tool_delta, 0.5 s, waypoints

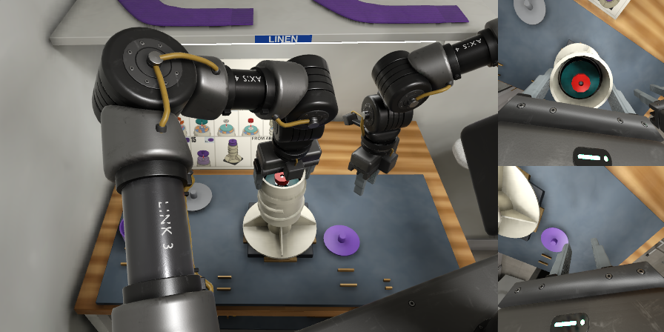R 249 681 582, 0 100 0, 72 0 70, 38. L 55 608 539, -7 97 25, 97 0 25, 93. Base. Camera 814, -2 73 69, 100 2 0

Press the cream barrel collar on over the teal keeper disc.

R500500500 L496500515500500500489 B500500500
